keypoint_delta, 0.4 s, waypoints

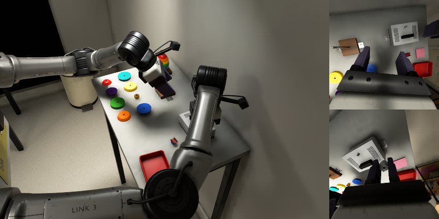R 119 588 533, 0 100 1, 16 0 -99, 20. L 4 545 676, 56 83 1, 10 -6 -99, 66. Base. Camera 684, 0 70 72, 100 1 0

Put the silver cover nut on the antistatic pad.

R493538444501500479495499519 L574517427497516541453509531 B500500500
